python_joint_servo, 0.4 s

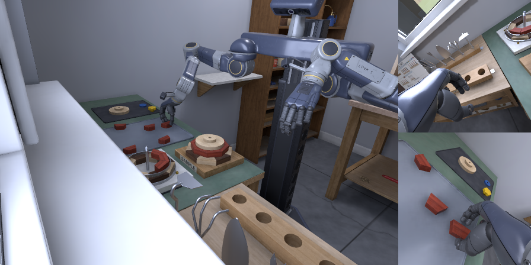R joints 85 93 -111 117 55 -94 132, 321 -455 35, -1 0 -100, -10 -100 0, 38, tips 15 21 124, 23 73 125, 6 73 125, -10 40 66, -21 39 59. L joints 59 94 -59 124 77 -97 61, 413 191 235, 0 0 -100, -100 0 0, 30, tips 15 -24 124, 24 -69 125, 7 -70 125, -10 -40 66, -22 -39 59. Torso joints 481. Base. Camera 1125 443 533, -69 -59 -42, -66 75 4
right.servo_j([1.476, 1.624, -1.942, 2.040, 0.954, -1.649, 2.312])
right.gripper.move(0.038)
right.move_thumb(0.015, 0.021, 0.124)
right.move_index(0.023, 0.073, 0.125)
right.move_middle(0.006, 0.073, 0.125)
right.move_ring(-0.010, 0.040, 0.066)
right.move_little(-0.021, 0.039, 0.059)
left.servo_j([1.028, 1.636, -1.027, 2.157, 1.343, -1.696, 1.058])
left.gripper.move(0.030)
left.move_thumb(0.015, -0.024, 0.124)
left.move_index(0.024, -0.069, 0.125)
left.move_middle(0.007, -0.070, 0.125)
left.move_ring(-0.010, -0.040, 0.066)
left.move_little(-0.022, -0.039, 0.059)
torso.move(0.481)
base.move(0.000, 0.000, 0.000)

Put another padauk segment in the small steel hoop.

right.servo_j([1.468, 1.621, -1.964, 2.034, 0.945, -1.634, 2.326])
right.gripper.move(0.033)
right.move_thumb(0.015, 0.025, 0.124)
right.move_index(0.023, 0.069, 0.125)
right.move_middle(0.006, 0.069, 0.125)
left.servo_j([1.028, 1.636, -1.027, 2.158, 1.342, -1.696, 1.058])
left.move_thumb(0.015, -0.025, 0.124)
left.move_little(-0.021, -0.039, 0.059)
